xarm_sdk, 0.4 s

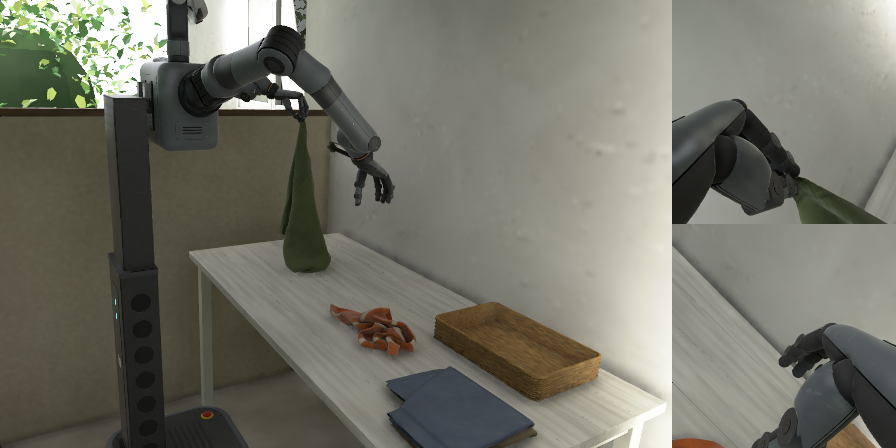R 516 -365 1189, -1 1 -100, 98 20 -1, 79, tips 17 -1 124, 28 94 125, 6 94 125, -17 94 121. L 570 206 1384, 39 -26 -89, -74 48 -46, 0, tips 15 -35 123, 24 -49 124, 6 -49 125, -13 -48 121. Base. Camera -393 -1690 1548, 50 83 -27, 86 -50 4
right.set_servo_cartesian([516.1, -364.7, 1188.8, -179.4, -0.5, 101.7])
right.set_gripper_position(695)
right.move_thumb(16.9, -0.9, 123.5)
right.move_index(27.9, 94.2, 124.7)
right.move_middle(5.6, 94.1, 124.8)
right.move_ring(-16.8, 94.0, 121.3)
left.set_servo_cartesian([570.3, 206.2, 1384.0, -152.4, -0.2, -123.1])
left.set_gripper_position(0)
left.move_thumb(14.7, -34.9, 123.2)
left.move_index(23.6, -49.0, 124.5)
left.move_middle(5.6, -48.9, 124.8)
left.move_ring(-12.6, -47.6, 121.4)
base.move(0.0, 0.0, 0.0)

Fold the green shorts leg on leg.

right.set_servo_cartesian([515.7, -364.8, 1188.9, -179.5, -0.5, 101.7])
right.set_gripper_position(699)
right.move_thumb(16.8, -1.7, 123.5)
right.move_index(28.3, 94.1, 124.7)
right.move_middle(5.6, 94.2, 124.5)
right.move_ring(-16.9, 94.2, 121.3)
left.set_servo_cartesian([557.8, 194.4, 1413.3, -150.8, 0.0, -132.6])
left.move_thumb(21.5, -73.0, 104.2)
left.move_index(21.6, -25.6, 112.3)
left.move_middle(5.6, -36.9, 118.2)
left.move_ring(-12.2, -48.3, 121.3)
